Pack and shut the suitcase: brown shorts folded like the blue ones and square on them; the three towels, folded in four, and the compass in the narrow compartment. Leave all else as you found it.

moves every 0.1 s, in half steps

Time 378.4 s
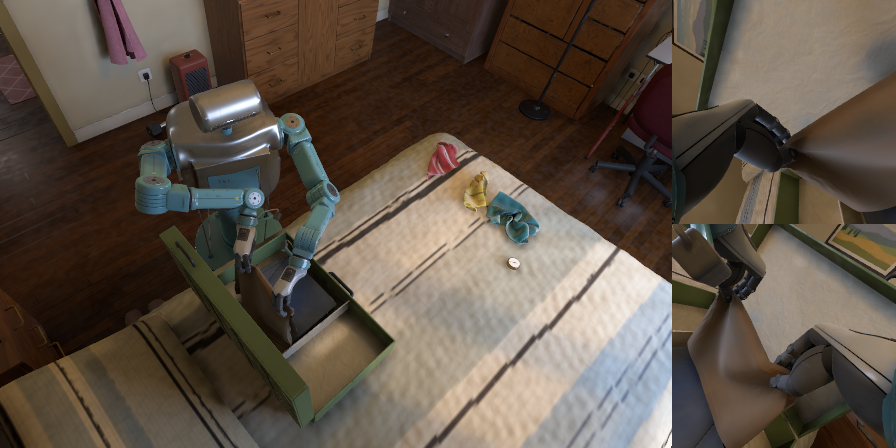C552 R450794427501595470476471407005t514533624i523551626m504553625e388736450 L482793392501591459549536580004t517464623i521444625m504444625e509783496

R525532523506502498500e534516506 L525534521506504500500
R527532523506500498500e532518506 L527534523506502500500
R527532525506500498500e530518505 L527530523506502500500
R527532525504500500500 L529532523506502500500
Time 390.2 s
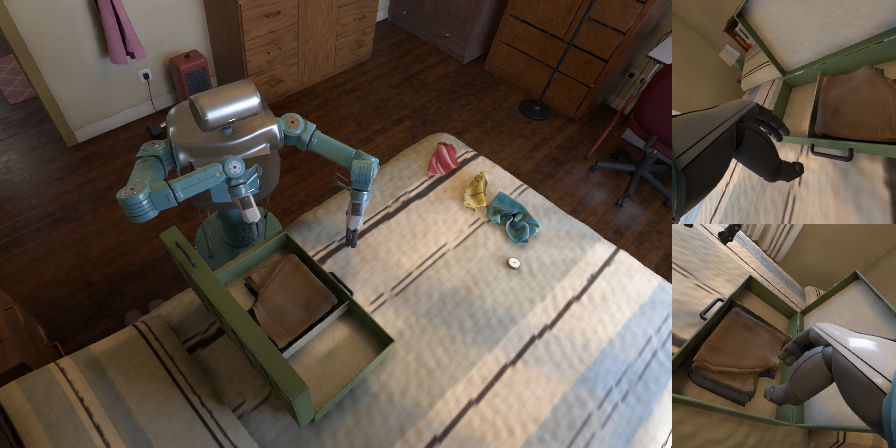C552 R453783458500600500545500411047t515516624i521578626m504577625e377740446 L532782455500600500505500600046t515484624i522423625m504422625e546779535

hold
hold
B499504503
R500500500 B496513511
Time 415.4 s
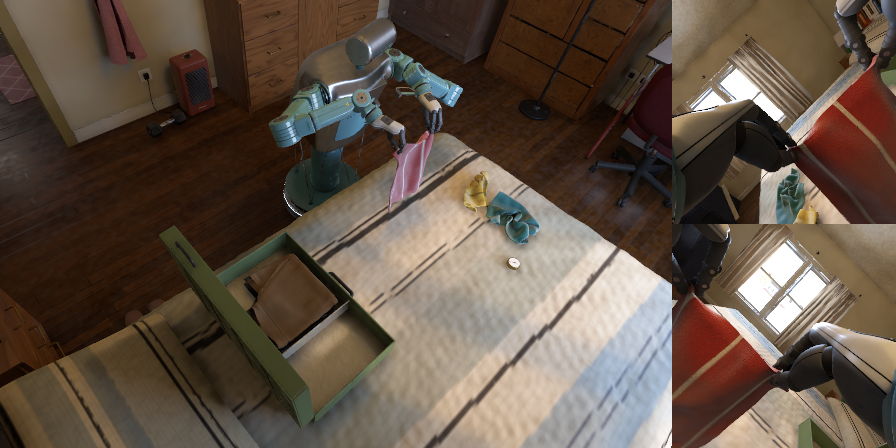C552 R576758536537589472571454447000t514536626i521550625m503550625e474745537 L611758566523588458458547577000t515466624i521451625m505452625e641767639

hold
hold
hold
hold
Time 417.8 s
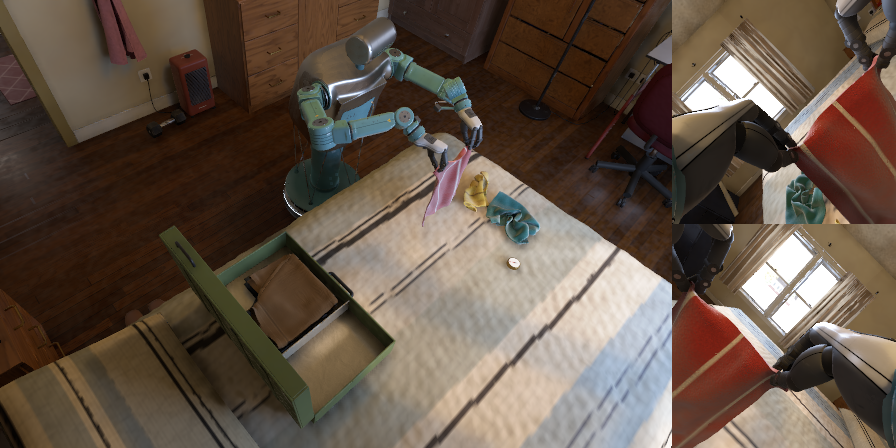C552 R612763520534591476573458446000t514536626i521550625m503550625e506744535 L647763551520591464455542579000t515466624i521451625m505452625e646770646

R500554504506500508500 L500556504508500504500
R485554517506500508500 L485554517510500504500
R475548527506500508500 L475548527510500504500
R468544532506500508500 L468540532508500504500
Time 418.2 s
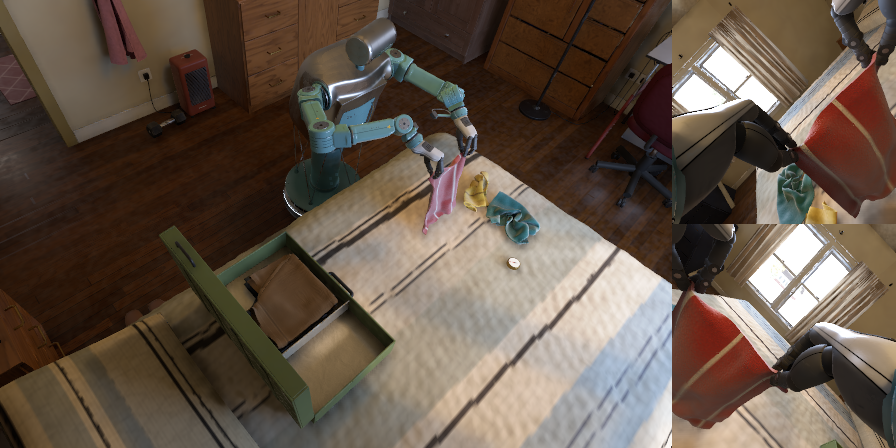C552 R610774523528594479576465445000t514536626i521549625m503550625e506747534 L644775554518594469454535581000t515466624i521451625m505452625e647775648

R468542534506500508500 L468540536508498506500
R468540534506500508500 L468542536510500506500
R468540534508500508500 L468542534510500504500
R468540534508500508500e484506497 L468542534510500504500
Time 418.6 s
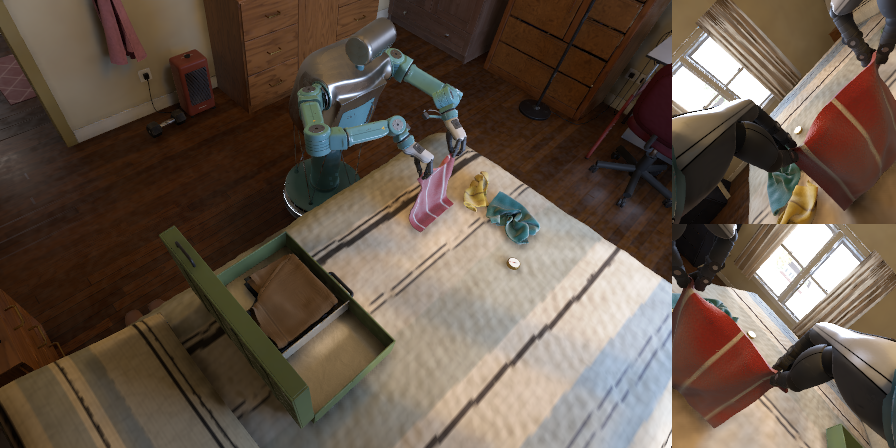C552 R603783531523596483577471443000t514535626i521549625m503550625e502750533 L638783562514596475452529583000t515467624i521451625m505452625e648780651

R468542536506500508500e486504497 L468542534510500506500
R468540536506500508500 L468540534510500506500e503516514
R470542535508500508500 L468542534510500504500
R468540534508500508500 L468540534510500504500
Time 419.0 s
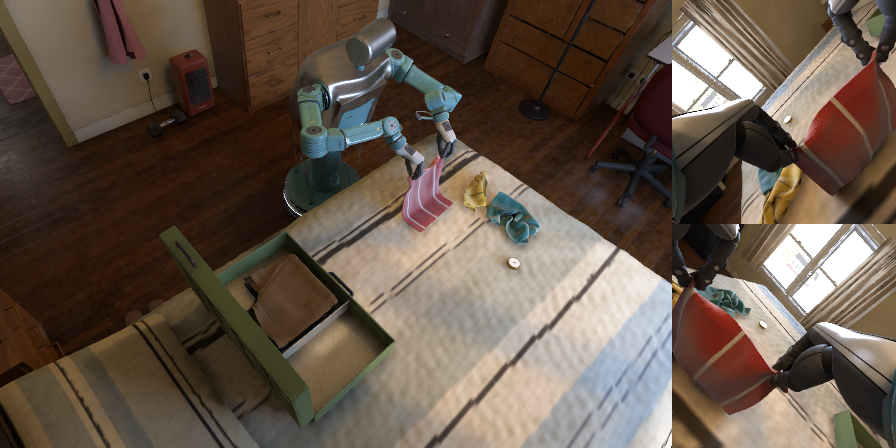C552 R596792538518598487579478442000t514535626i521549625m503550625e499752533 L631792569511598481451522585000t515467624i521451625m505452625e648784654

R468542534506500508500 L468542534510500506500
R468542534506500508500 L468542534510500506500
R470542537507500510500 L468542534510500504500
R468542536507500510500 L468540534510500504500
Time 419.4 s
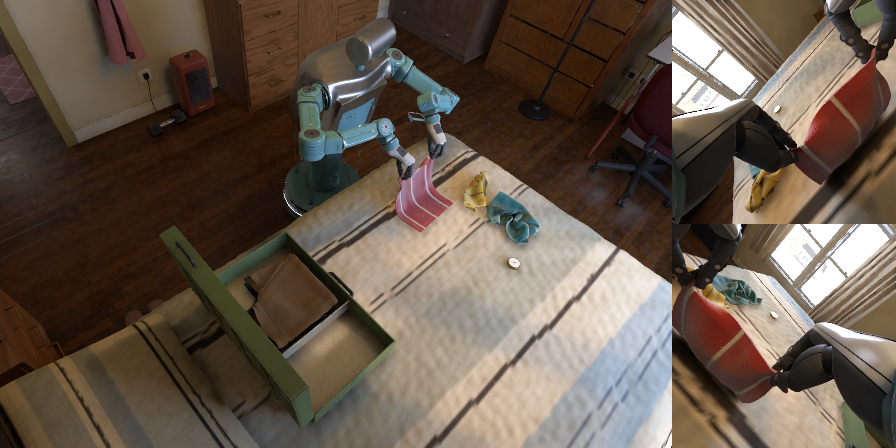C552 R589801546512599492580486442000t514535626i521549625m503550625e497755532 L624801577507599488451514586000t515467624i521451625m505453625e648790657

R468540534507500510500 L468540534510500506500
R468540534505500510500e498510498 L468540534512500507500
R470540537507500510500e500508498 L468540534512500507500
R470540537507500510500e500510498 L468542534510500506500
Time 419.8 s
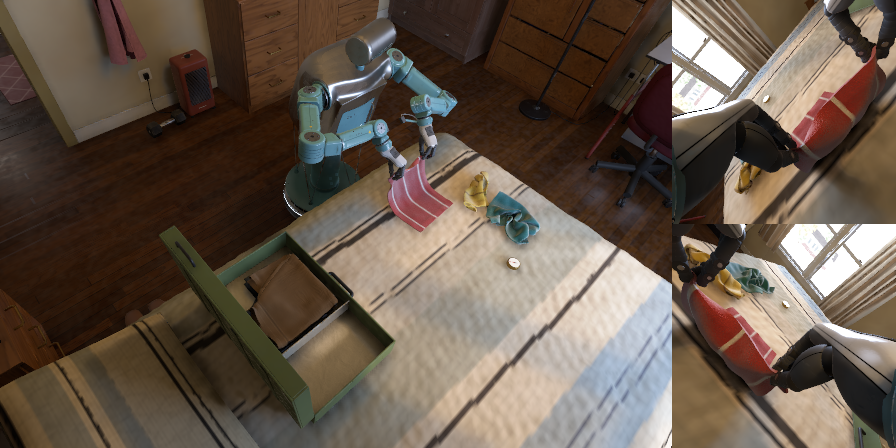C552 R582810554505600497581494441000t514535626i521549625m503550625e497757532 L617810585503600495450506587000t515467625i521451625m505453624e647794659

R468540534508500508500e500512500 L468540534510500506500
R468542534508500508500 L466540534512500505500e500510510
R468542534507500510500 L466542534512500505500e506496508
R468542536507500510500 L468540536510500506500e505500510
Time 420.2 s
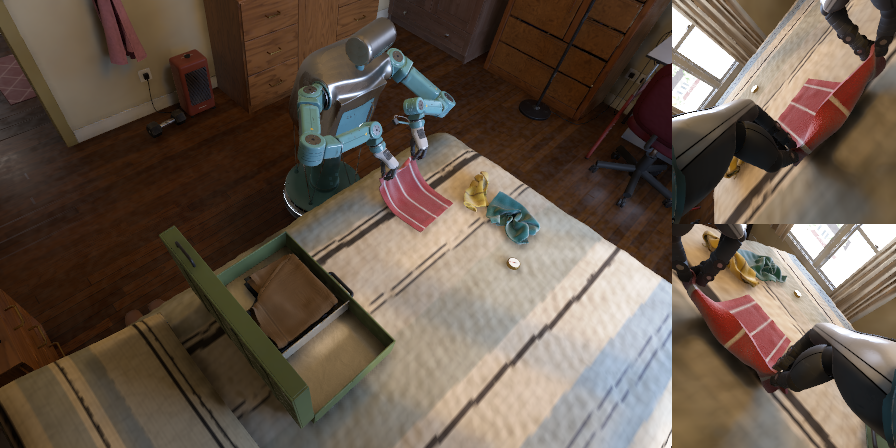C552 R575819561498600502581503441000t514535626i521549625m503550625e497760532 L610819592499600502450498587000t515467625i521452625m505453624e646797661

R470540537507500510500 L470540535510500506500e504502510
R475532529506500508500 L475534529510500506500e506496506
R481524521504500506500 L481524521508500504500e504496504
R489514511 L489512511
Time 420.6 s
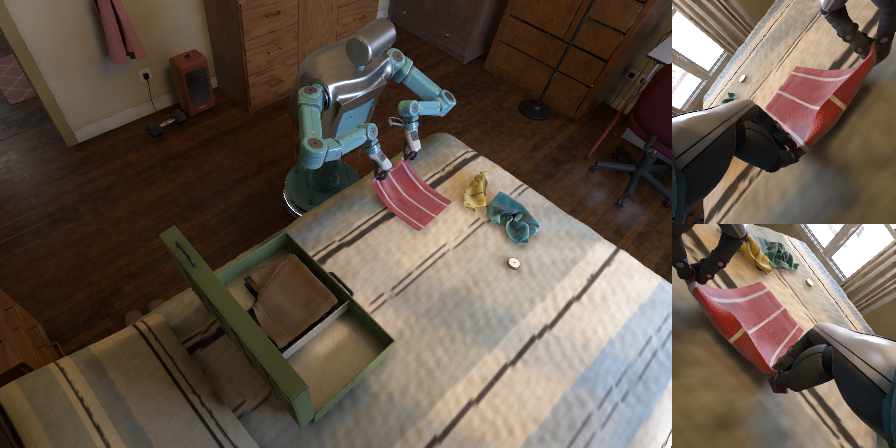C552 R570825567493600506580509441000t514535626i521549625m503549625e498764532 L605825599495600508450491586000t515467625i521452625m505453624e647797663

hold
hold
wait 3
R502500500
hold
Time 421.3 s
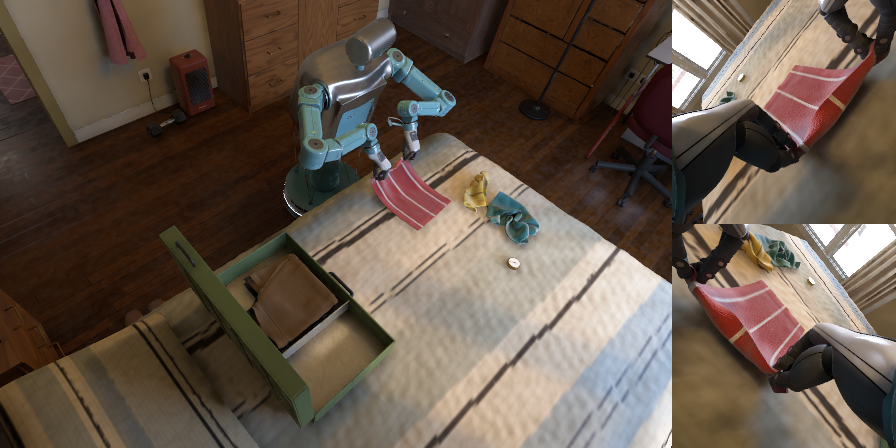C552 R569826568492599506580510441000t514535626i521549625m503549625e498764532 L604826599495599509450490586000t515467625i521452625m505453624e647797663

R502500502
hold
hold
R508496492 L508496494
